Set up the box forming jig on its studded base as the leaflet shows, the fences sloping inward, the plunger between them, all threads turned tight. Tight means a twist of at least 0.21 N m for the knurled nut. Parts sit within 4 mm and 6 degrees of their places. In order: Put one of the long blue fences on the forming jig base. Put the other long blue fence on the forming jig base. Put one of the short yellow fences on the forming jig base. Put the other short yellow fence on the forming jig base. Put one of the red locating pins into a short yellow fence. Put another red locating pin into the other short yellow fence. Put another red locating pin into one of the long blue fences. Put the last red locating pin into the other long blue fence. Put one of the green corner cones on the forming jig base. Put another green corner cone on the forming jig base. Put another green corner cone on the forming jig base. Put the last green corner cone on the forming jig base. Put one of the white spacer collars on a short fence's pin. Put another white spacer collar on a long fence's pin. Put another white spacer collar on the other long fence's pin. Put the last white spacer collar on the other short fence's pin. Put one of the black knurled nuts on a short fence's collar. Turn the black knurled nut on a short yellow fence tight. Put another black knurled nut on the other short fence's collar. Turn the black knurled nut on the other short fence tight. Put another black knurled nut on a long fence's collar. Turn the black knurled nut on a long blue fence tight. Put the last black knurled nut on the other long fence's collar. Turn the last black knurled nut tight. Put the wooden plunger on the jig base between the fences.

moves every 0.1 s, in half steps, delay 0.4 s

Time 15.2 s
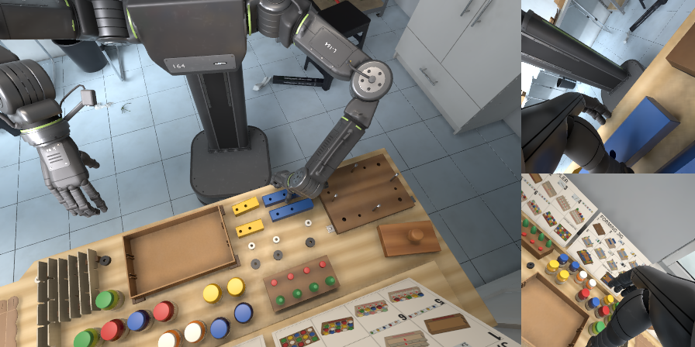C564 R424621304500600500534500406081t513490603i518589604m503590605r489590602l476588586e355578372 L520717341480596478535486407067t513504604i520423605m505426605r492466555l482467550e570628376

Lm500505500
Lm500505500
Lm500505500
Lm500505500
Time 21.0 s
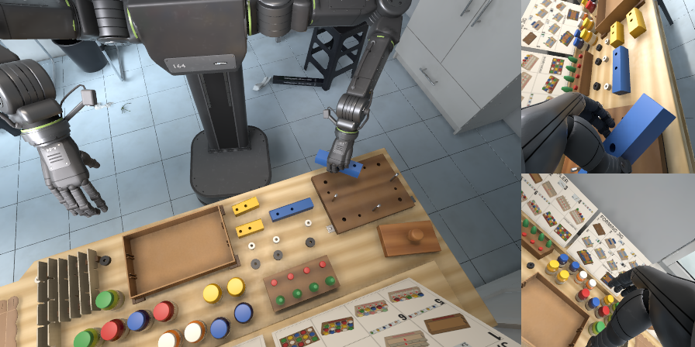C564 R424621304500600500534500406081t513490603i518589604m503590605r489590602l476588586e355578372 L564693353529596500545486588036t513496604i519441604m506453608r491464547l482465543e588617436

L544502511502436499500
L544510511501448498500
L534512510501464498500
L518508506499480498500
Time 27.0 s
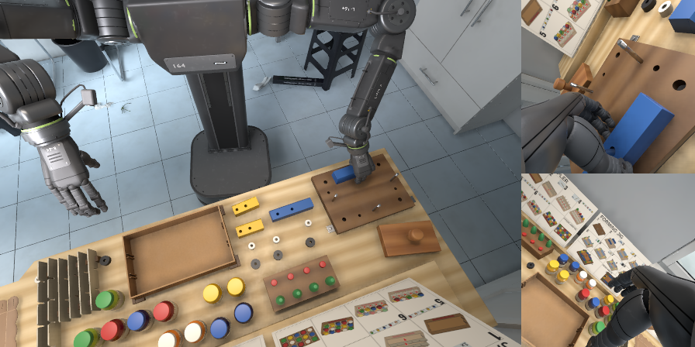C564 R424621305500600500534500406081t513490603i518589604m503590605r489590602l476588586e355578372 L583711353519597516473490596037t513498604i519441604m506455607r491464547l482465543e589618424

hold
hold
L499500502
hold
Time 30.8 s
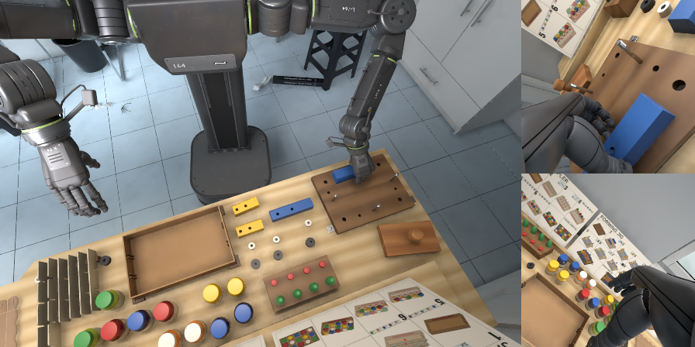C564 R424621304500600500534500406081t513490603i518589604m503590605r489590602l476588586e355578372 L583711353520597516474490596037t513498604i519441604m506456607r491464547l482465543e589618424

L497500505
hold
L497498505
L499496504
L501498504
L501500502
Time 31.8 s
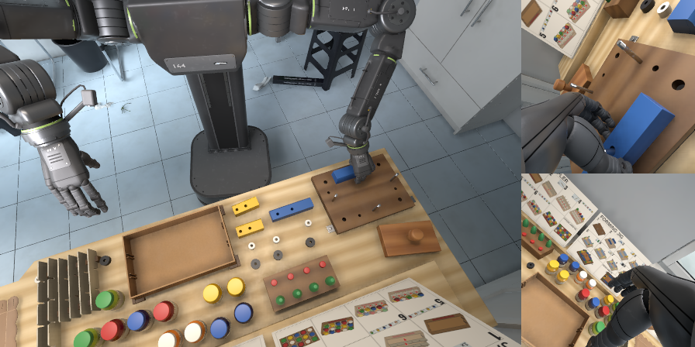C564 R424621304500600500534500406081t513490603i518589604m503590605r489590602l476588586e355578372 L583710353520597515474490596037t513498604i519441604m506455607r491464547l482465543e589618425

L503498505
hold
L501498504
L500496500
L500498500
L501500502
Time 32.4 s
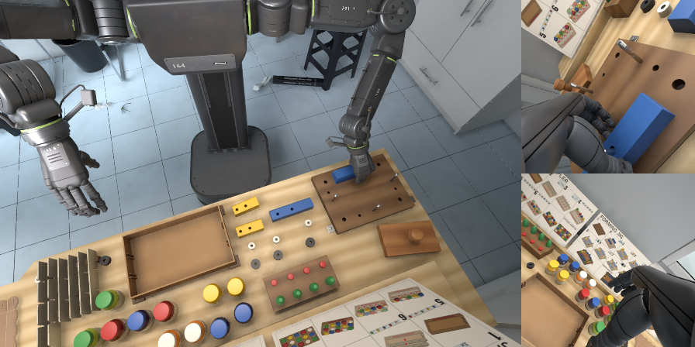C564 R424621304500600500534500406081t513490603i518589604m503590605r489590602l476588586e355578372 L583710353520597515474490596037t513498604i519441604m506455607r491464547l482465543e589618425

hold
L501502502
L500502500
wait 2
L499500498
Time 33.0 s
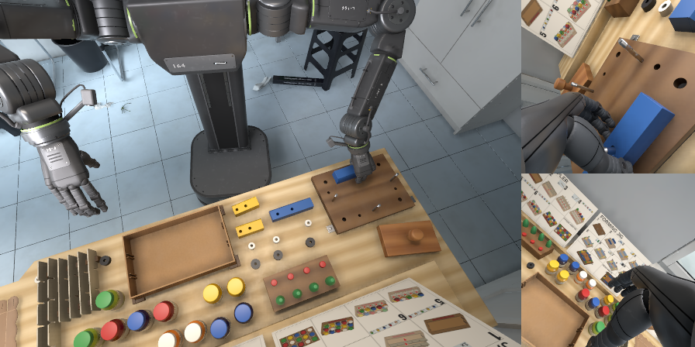C564 R424621304500600500534500406081t513490603i518589604m503590605r489590602l476588586e355578372 L584710353520597515474490596037t514498604i519441604m506455607r491464547l482465543e589618425

L499498496
hold
L498496494
L499496498
L498498501
L499500502
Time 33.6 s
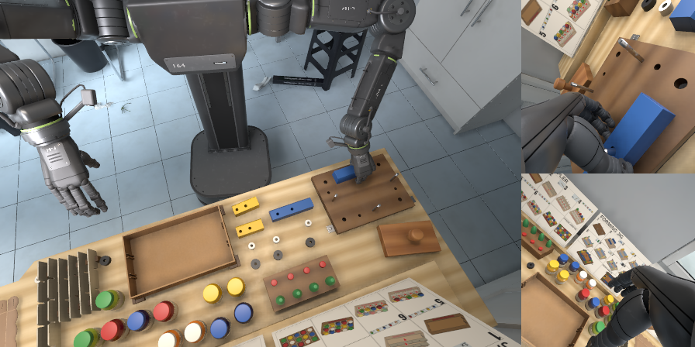C564 R424621305500600500534500406081t513490603i518589604m503590605r489590602l476588586e355578372 L584710353520597516473490596037t514498604i519441604m506456607r491464547l482465543e589618424

hold
L498502501
hold
L498502499
L497500497
L495498495
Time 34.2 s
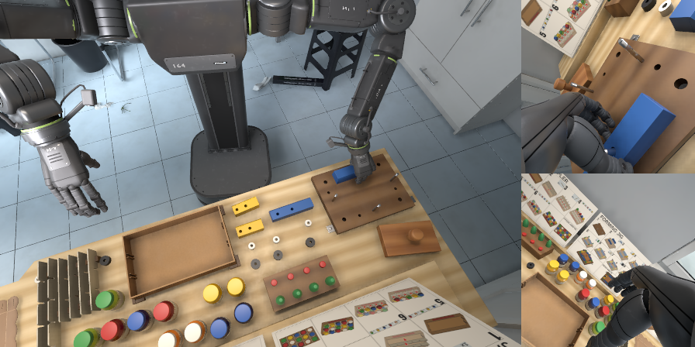C564 R424621305500600500534500406081t513490603i518589604m503590605r489590602l476588586e355578372 L584710353520597516474490596037t513499604i519441604m506456607r491464547l482465543e589618424

L498498499
L499500502
hold
L499502502
hold
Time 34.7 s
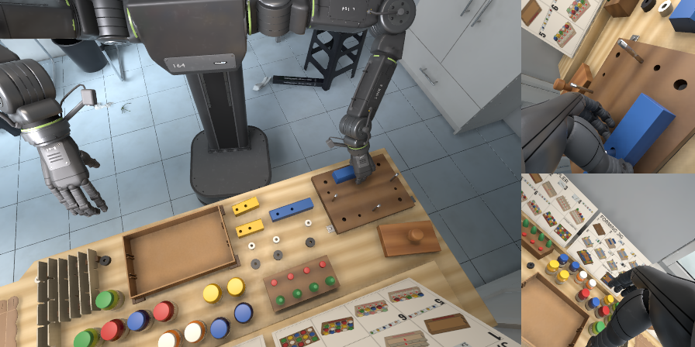C564 R424621305500600500534500406081t513490603i518589604m503590605r489590602l476588586e355578372 L583711353520597516474490596037t513499604i519441604m506456607r491464547l482465543e589619424

L500504500
L498500499
L496500499
L496500501
L497500503
L499502502
L499504502
hold
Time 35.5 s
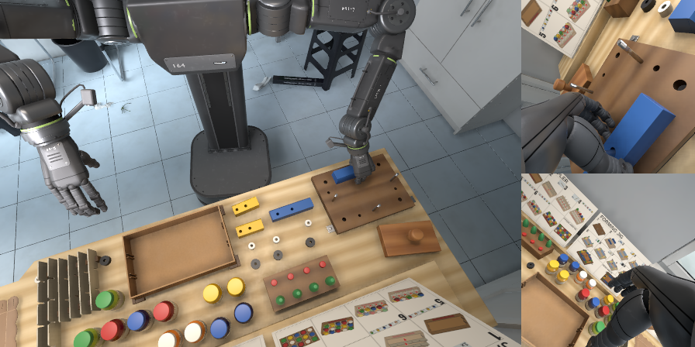C564 R424621305500600500534500406081t513490603i518589604m503590605r489590602l476588586e355578372 L583711353520597516474490596037t513499604i519441604m505456607r491464547l482465543e589619424

L494502502
L496500501
L499500502
hold
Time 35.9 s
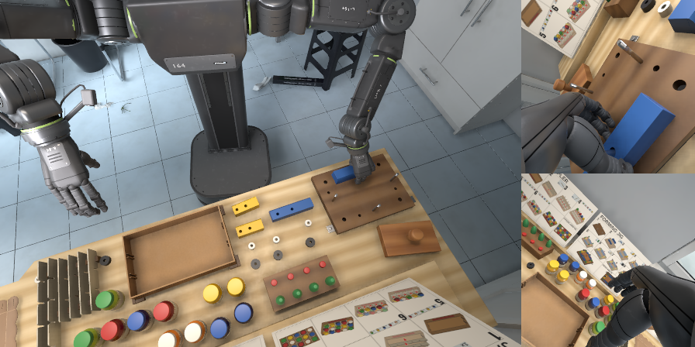C564 R424621305500600500534500406081t513490603i518589604m503590605r489590602l476588586e355578372 L583711353520597515474490596037t513499604i519441604m505456607r491464547l482465543e589619424

L499502502
hold
hold
L497500503
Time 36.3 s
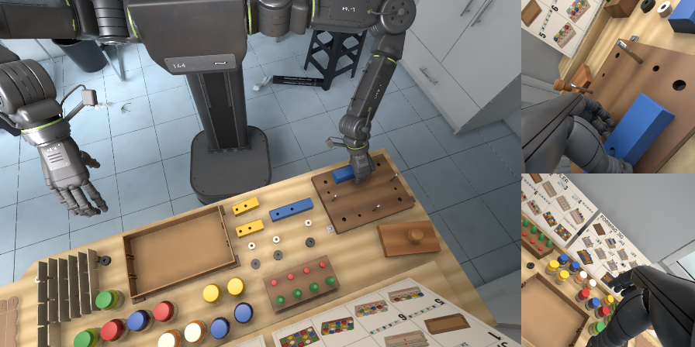C564 R424621304500600500534500406081t513490603i518589604m503590605r489590602l476588586e355578372 L583711353520597515474490596037t513499604i519441604m505456607r491464547l482465543e589619424

L493500504
hold
L495496503
L499498504
hold
L501500502
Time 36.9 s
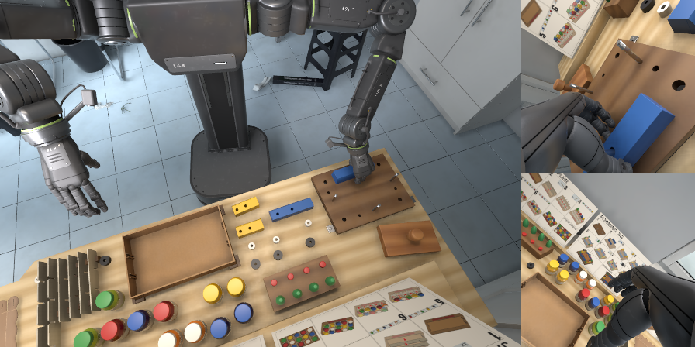C564 R424621304500600500534500406081t513490603i518589604m503590605r489590602l476588586e355578372 L583711353520597515474490596037t513498604i519441604m505456607r491464547l482465543e589619424

L499502502
hold
L497504503
L495502503
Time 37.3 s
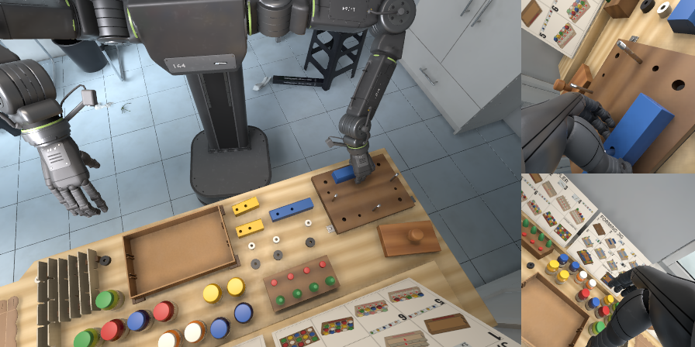C564 R424621304500600500534500406081t513490603i518589604m503590605r489590602l476588586e355578372 L583710353520597515474490596037t513498604i519441604m506455607r491464547l482465543e589618425

L498498507
L501498504
L501500504
L501502502
L501504502
hold
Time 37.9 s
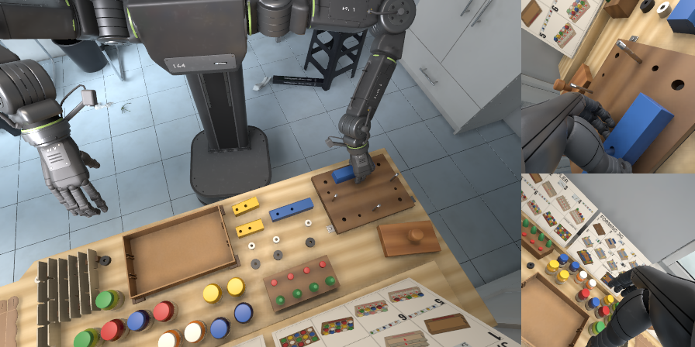C564 R424621304500600500534500406081t513490603i518589604m503590605r489590602l476588586e355578372 L583710353520597515474490596037t513497604i519441604m506455607r491464547l482465543e589618425

L499502504
L500500506
L500500508
L502498508
L501496502
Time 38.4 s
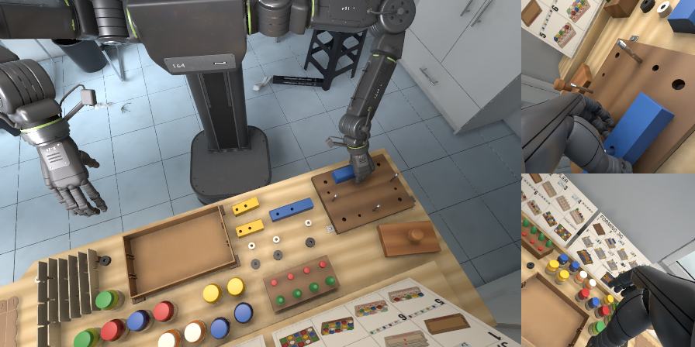C564 R424621305500600500534500406081t513490603i518589604m503590605r489590602l476588586e355578372 L583710353520597515474490596037t513497604i519441604m506455607r491464547l482465543e589618424

L500500500
hold
L500502500
L500504500
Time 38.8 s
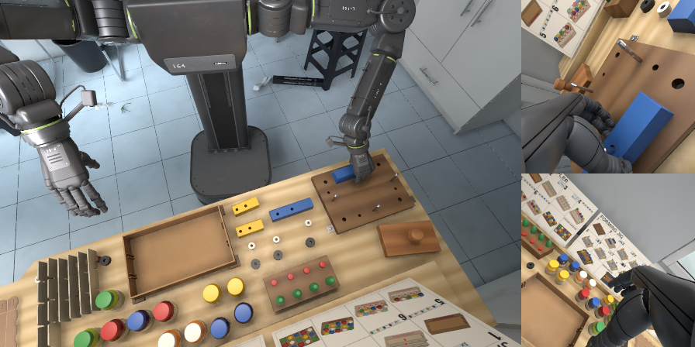C564 R424621304500600500534500406081t513490603i518589604m503590605r489590602l476588586e355578372 L583710354520597515474490596036t513496604i519441604m506454608r491464547l482465543e589618425

hold
L501500504
L503498503
hold
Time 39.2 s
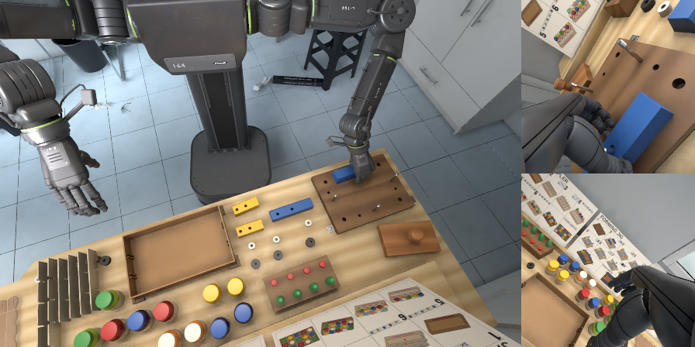C564 R424621305500600500534500406081t513490603i518589604m503590605r489590602l476588586e355578372 L583710353520597515474490596036t513497604i519441604m506454607r491464547l482465543e589618425

L504496499
hold
L502496499
L501494498m497520487
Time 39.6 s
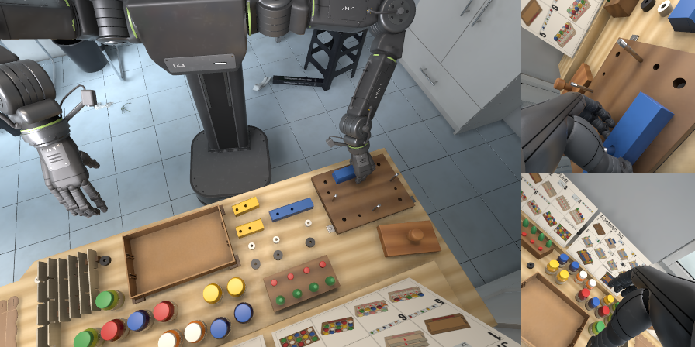C564 R424621304500600500534500406081t513490603i518589604m503590605r489590602l476588586e355578372 L583710353520597516474490596036t513497604i519441604m506455607r491464547l482465543e589618425

L499496498
L498498499
L498500501
L498502501
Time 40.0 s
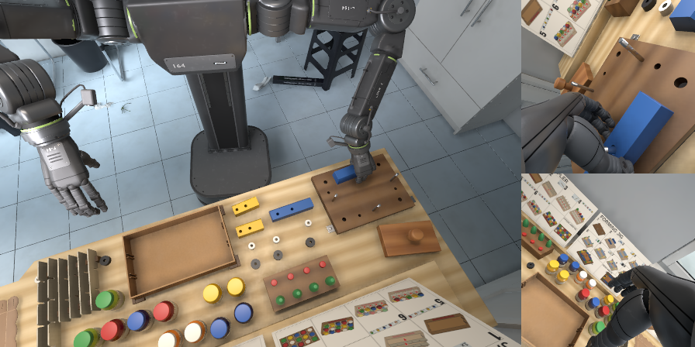C564 R424621305500600500534500406081t513490603i518589604m503590605r489590602l476588586e355578372 L584710353519597516474490596036t515497604i519441604m506455607r491464547l482465543e589618425

L498504501t496476498m497519488
hold
L499502498
L501500498
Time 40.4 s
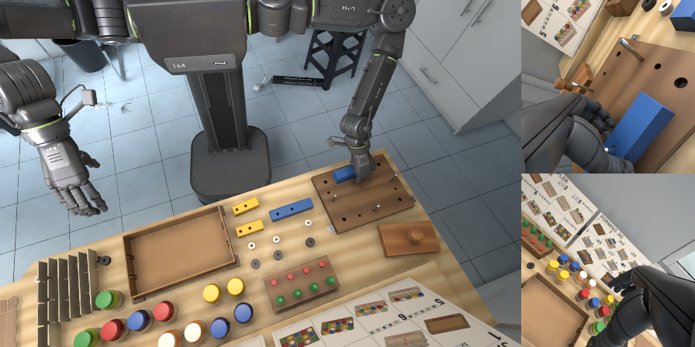C564 R424621305500600500534500406081t513490603i518589604m503590605r489590602l476588586e355578372 L584710353520597516474490596037t515498604i519441604m506455607r491464547l482465543e589618425

L501498496
L500498500
L499500502
hold
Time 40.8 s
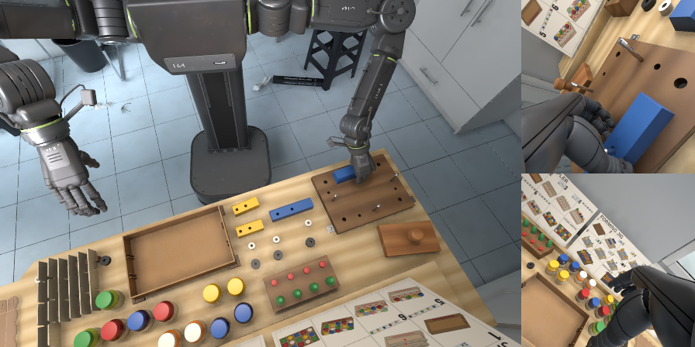C564 R424621305500600500534500406081t513490603i518589604m503590605r489590602l476588586e355578372 L584711353520597516474490596037t514498604i519441604m506456607r491464547l482465543e589618424

L499502502
hold
L500502500
L499500496
L498500501
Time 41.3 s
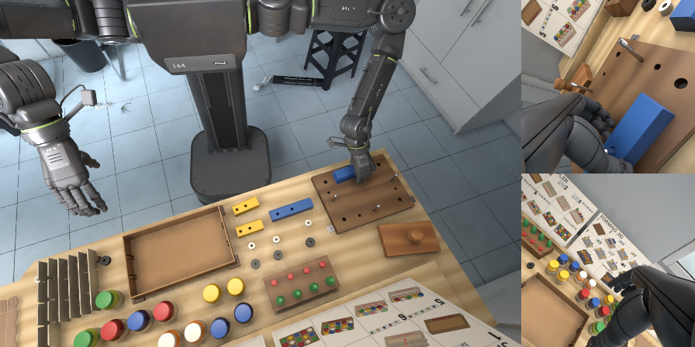C564 R424621304500600500534500406081t513490603i518589604m503590605r489590602l476588586e355578372 L584711353520597515474490596037t513499604i519441604m506456606r491464547l482465543e589619425

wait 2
L499502502
L499504502
L498502501
L497500497
L498500499
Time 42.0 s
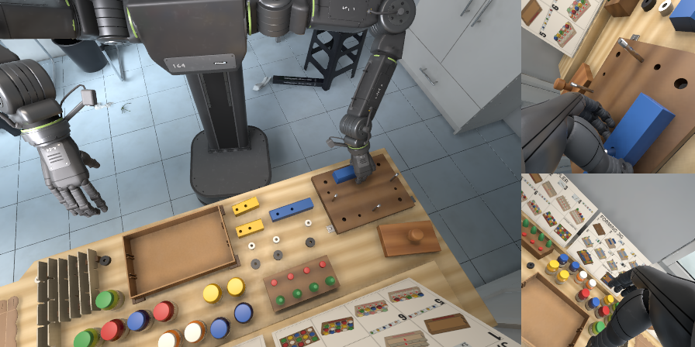C564 R424621305500600500534500406081t513490603i518589604m503590605r489590602l476588586e355578372 L584711353520597515474490596037t513499604i519441604m506456606r491464547l482465543e589619424

L498500501
L499502502
hold
hold
L498502499
L498500499
L498500501
L499500502
L499502502
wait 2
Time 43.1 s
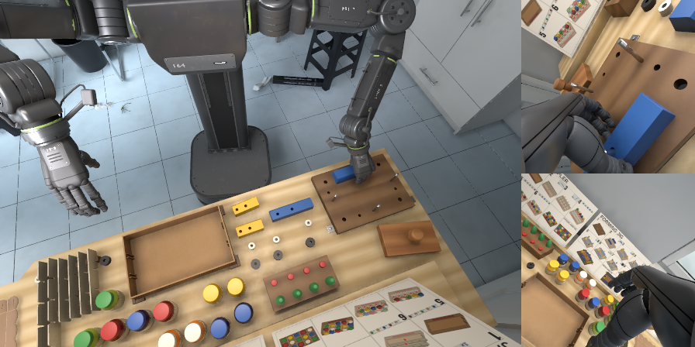C564 R424621305500600500534500406081t513490603i518589604m503590605r489590602l476588586e355578372 L583711353520597516474490596037t513499604i519441604m506456606r491464547l482465543e589619424

L496500499
L496500501
hold
L499502502
hold
L501504502
L499504502
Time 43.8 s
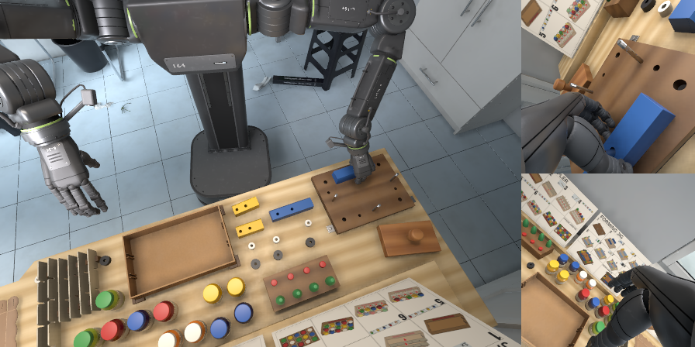C564 R424621305500600500534500406081t513490603i518589604m503590605r489590602l476588586e355578372 L583711353520597515474490596037t513499604i519441604m506456606r491464547l482465543e589619424

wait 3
L499506502
L499508502
L499512502
L499514502
Lt499474498
L500498500500500500500
hold
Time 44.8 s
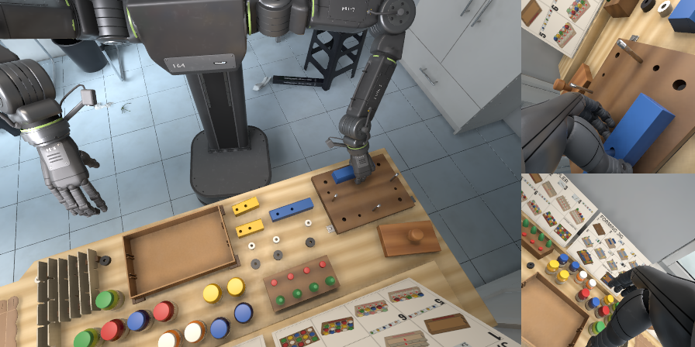C564 R424621305500600500534500406081t513490603i518589604m503590605r489590602l476588586e355578372 L583711353520597515474490596038t513499604i519441604m506456606r491464547l482465543e589619424

hold
L501500502
hold
hold
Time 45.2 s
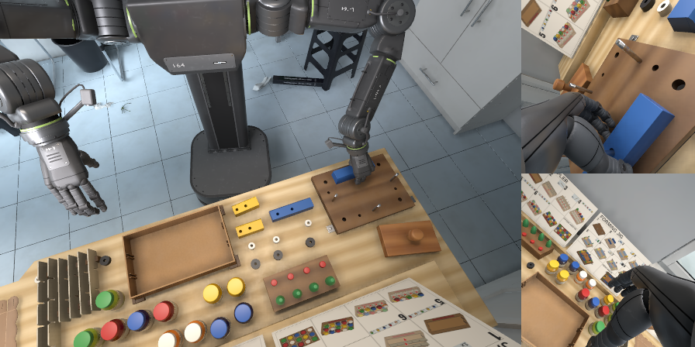C564 R424621305500600500534500406081t513490603i518589604m503590605r489590602l476588586e355578372 L583711353520597515473490596038t513499604i519441604m505456606r491464547l482465543e589619424

hold
L500502500
hold
L499500502
L499498502
L500498500
L501496502
L502496501
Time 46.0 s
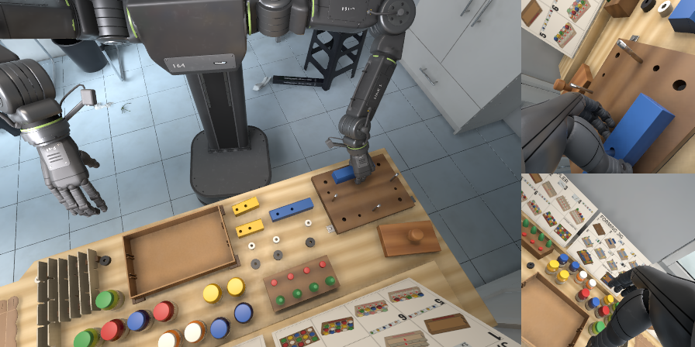C564 R424621305500600500534500406081t513490603i518589604m503590605r489590602l476588586e355578372 L583711353520597515473490596038t513499604i519441604m506456606r491464547l482465543e589619424

hold
L499496498
hold
L499498498
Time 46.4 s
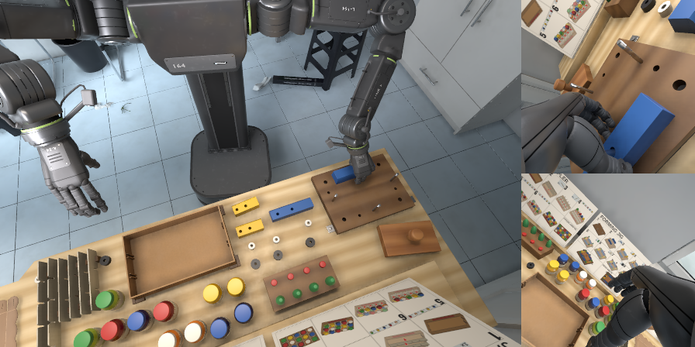C564 R424621304500600500534500406081t513490603i518589604m503590605r489590602l476588586e355578372 L583710353520597515474490596037t513498604i519441604m506456607r491464547l482465543e589619424

L500500500
L501502502
hold
L499504502
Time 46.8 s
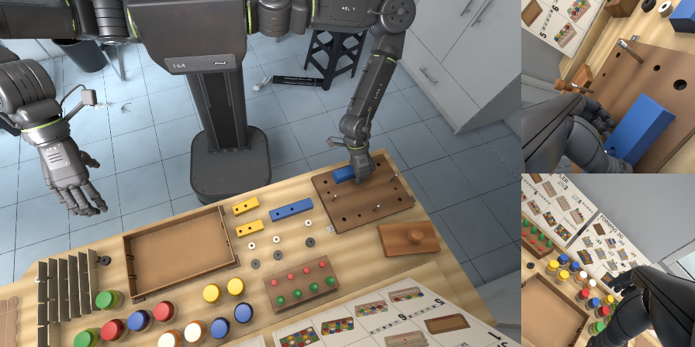C564 R424621305500600500534500406081t513490603i518589604m503590605r489590602l476588586e355578372 L583710353520597515473490596037t513499604i519441604m506456607r491464547l482465543e589619424

hold
L499502498
L497500497
L496500499
L494498500
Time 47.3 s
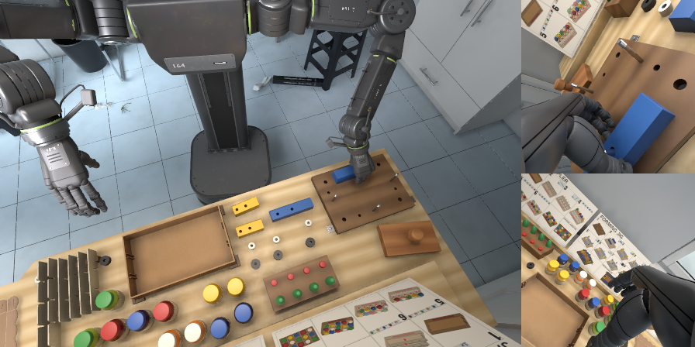C564 R424621305500600500534500406081t513490603i518589604m503590605r489590602l476588586e355578372 L583711353520597515473491596037t513499604i519441604m506456606r491464547l482465543e589619424

L498496499
L500498500
hold
L500500500
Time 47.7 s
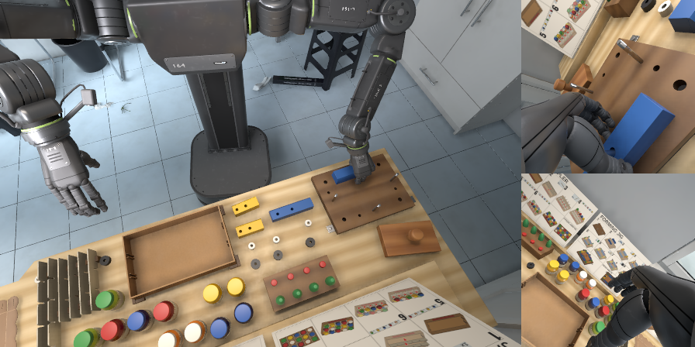C564 R424621305500600500534500406081t513490603i518589604m503590605r489590602l476588586e355578372 L583711353520597515473490596037t513499604i519441604m506456606r491464547l482465543e589619424

L500502500
hold
L498502501
L496502499
L496498501
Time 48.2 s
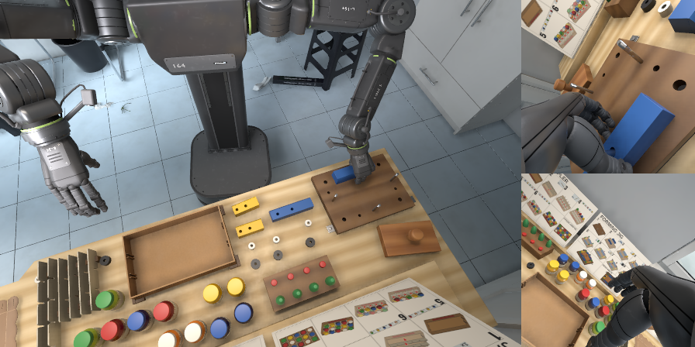C564 R424621305500600500534500406081t513490603i518589604m503590605r489590602l476588586e355578372 L583711353520597515473490596037t513499604i519441604m506456606r491464547l482465543e589619424

L501498502
L501500502
L501502502
hold
L501504502
L499502504t500475498
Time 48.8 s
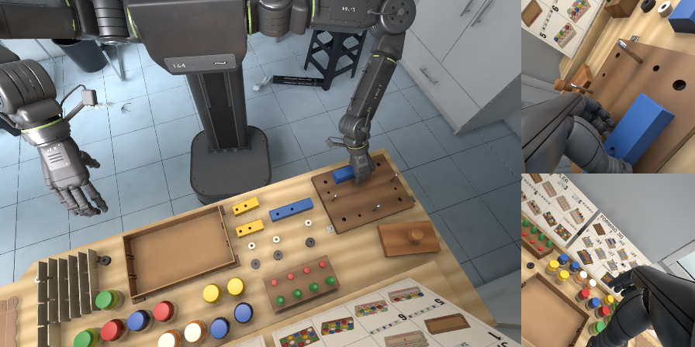C564 R424621304500600500534500406081t513490603i518589604m503590605r489590602l476588586e355578372 L583711353520597515474490596037t513499604i519441604m506456607r491464547l482465543e589619424

L499500504
L500500506
L502498506
L503496505
L501498504
L501496502
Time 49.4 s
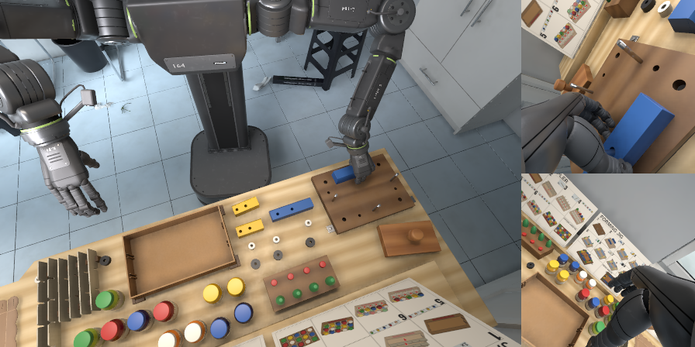C564 R424621304500600500534500406081t513490603i518589604m503590605r489590602l476588586e355578372 L583711353520597515474491596037t513498604i519441604m506456607r491464547l482465543e589619424

L499496498
L499498498
L499500498m497520487
L500502500
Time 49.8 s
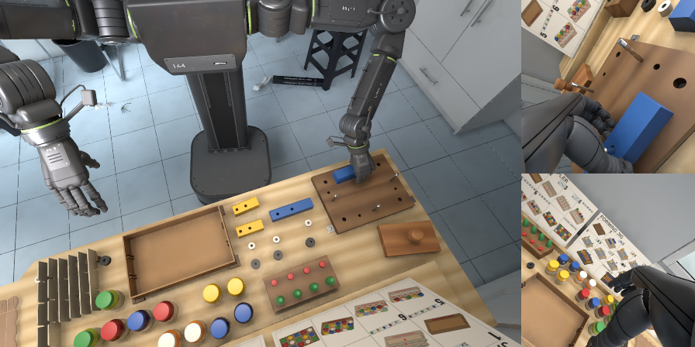C564 R424621304500600500534500406081t513490603i518589604m503590605r489590602l476588586e355578372 L584710353520597515474490596037t514498604i519441604m506455607r491464547l482465543e589619425

L498504501
L498504501t498476498m497519488
L498506501
hold
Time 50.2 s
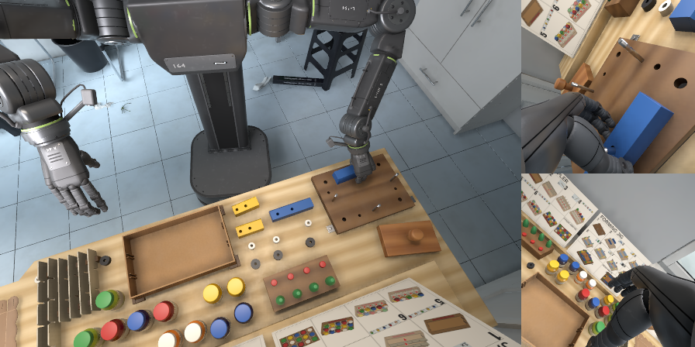C564 R424621305500600500534500406081t513490603i518589604m503590605r489590602l476588586e355578372 L584710353520597515473490596037t514498604i519441604m506455607r491464547l482465543e589619425

L499504502
L499502502
L499498498
hold
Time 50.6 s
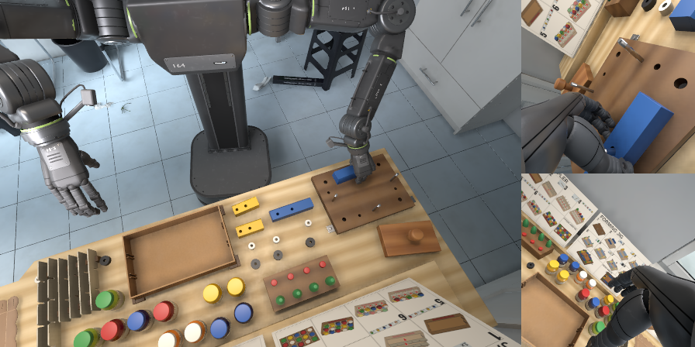C564 R424621305500600500534500406081t513490603i518589604m503590605r489590602l476588586e355578372 L584711353520597515473491596037t514498604i519441604m506456607r491464547l482465543e589619424

L499498496
L497496497
L496496499
L496498501
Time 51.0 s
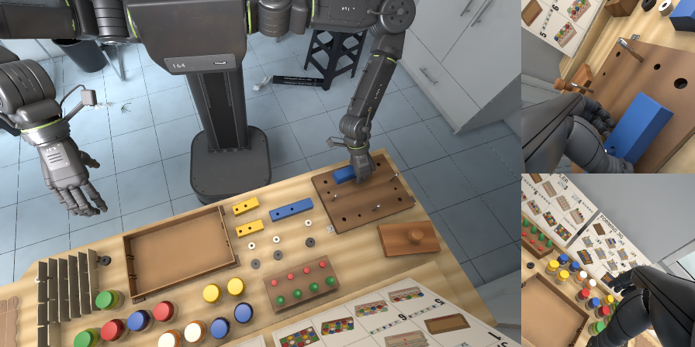C564 R424621304500600500534500406081t513490603i518589604m503590605r489590602l476588586e355578372 L584711353520597515473490596037t514498604i519441604m506456607r491464547l482465543e589619424

L499502502
hold
L498504501
L500504500t497475498m497518489
L499502496
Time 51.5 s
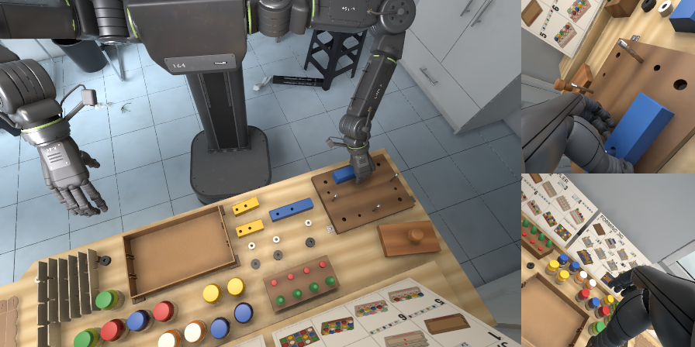C564 R424621304500600500534500406081t513490603i518589604m503590605r489590602l476588586e355578372 L583711353520597515473490596037t514499604i519441604m506456606r491464547l482465543e589619424

L497498495
hold
L495496497
L498496499
L498498501
L498500501
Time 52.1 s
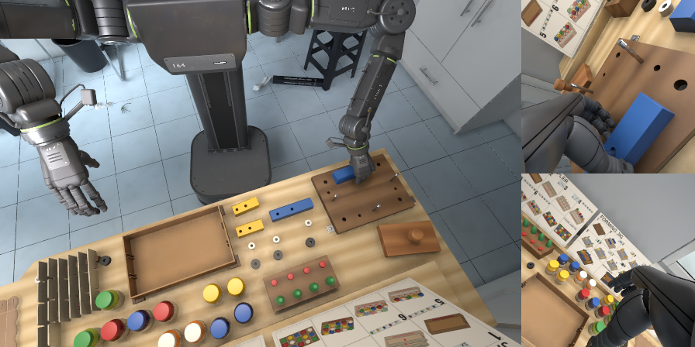C564 R424621305500600500534500406081t513490603i518589604m503590605r489590602l476588586e355578372 L583711353520597515473490596038t514499604i519441604m506456606r491464547l482465543e589619424

L498502501
hold
hold
L496502499
L493500498t499473498
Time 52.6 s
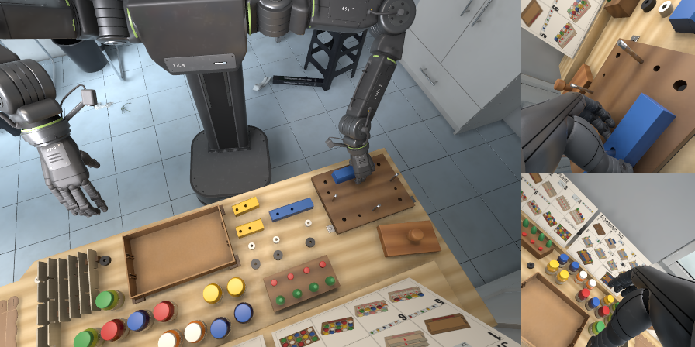C564 R424621305500600500534500406081t513490603i518589604m503590605r489590602l476588586e355578372 L583711353520597515473491596038t513499604i519441604m506456606r491464547l482465543e589619424

L496498501
L497500503
hold
L499502502
hold
L496502501
L492500502
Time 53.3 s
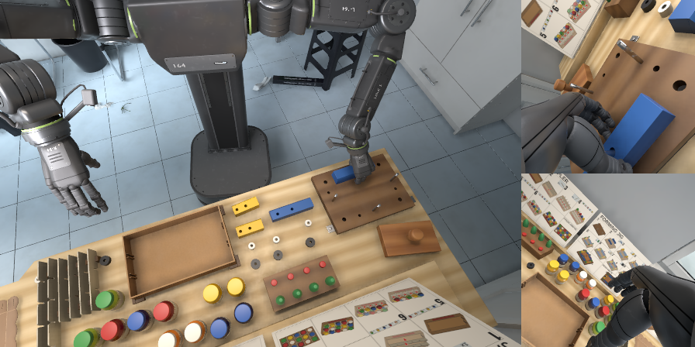C564 R424621304500600500534500406081t513490603i518589604m503590605r489590602l476588586e355578372 L583711353520597515473491596038t513499604i519441604m506456607r491464547l482465543e589619424

hold
L493498504t501474498
L495496503
L499498502
hold
L499500502
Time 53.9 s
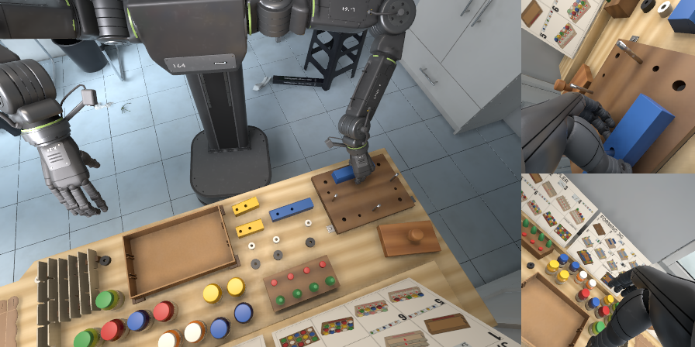C564 R424621305500600500534500406081t513490603i518589604m503590605r489590602l476588586e355578372 L583711353520597515473491596037t512499604i519441604m506456607r491464547l482465543e589619424

L499502502
L496504501
L494502502
L495500503
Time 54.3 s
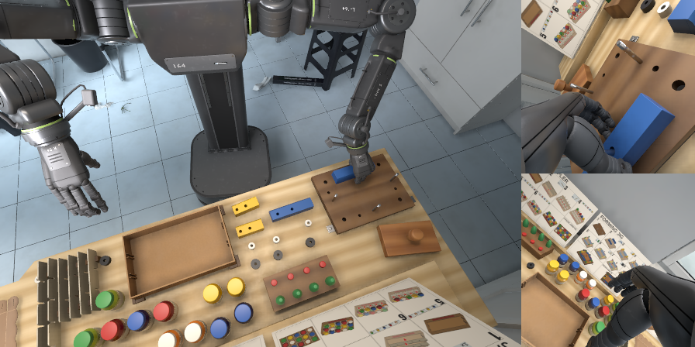C564 R424621305500600500534500406081t513490603i518589604m503590605r489590602l476588586e355578372 L583710353520597515474491596037t512498604i519441604m506455607r491464547l482465543e589619425

L497498505
L499498504t502476498m497519488
L501500504
hold
L499502502
